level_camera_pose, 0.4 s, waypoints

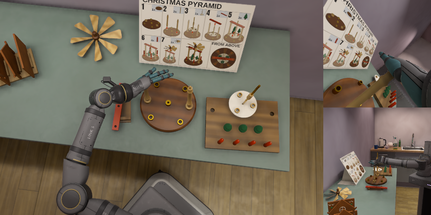R -39 1030 374, 42 88 19, 81 -47 36, 25, tips 47 87 63, 23 120 81, 4 129 86. Base. Camera 1192, -1 96 27, 100 1 0
R490757343542588519581453536025t500500500i500500500m500500500 B500500500

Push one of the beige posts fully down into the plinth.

R491751344543588520580452536025i499500500
